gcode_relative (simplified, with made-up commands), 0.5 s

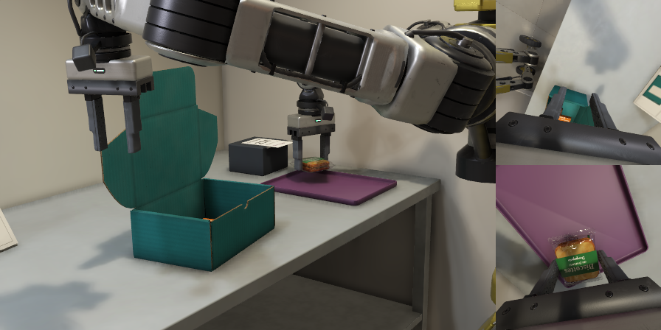R 524 -424 48, 0 0 -100, 42 91 0, 69. L 486 289 231, 2 -7 -100, 99 17 1, 44. Base. Camera -148 971 406, 51 -83 -23, -86 -52 -3

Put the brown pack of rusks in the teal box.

T1 G91 G1 X-4.3 Y107.1 Z52.4 A0.1 B0.0 C12.7 S67.7
